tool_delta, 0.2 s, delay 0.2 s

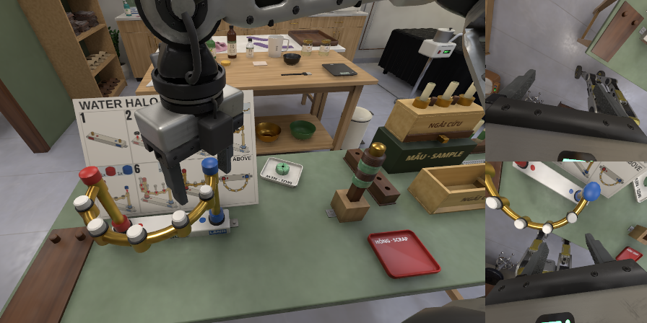R -55 226 221, -3 100 2, 68 0 73, 70. L -536 195 17, 0 100 0, 92 0 39, 110. Base. Head -23 41. Camera 1345, 0 66 75, 100 0 0

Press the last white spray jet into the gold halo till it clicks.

R480486485500496500500 L500500500 B500500500 E501500
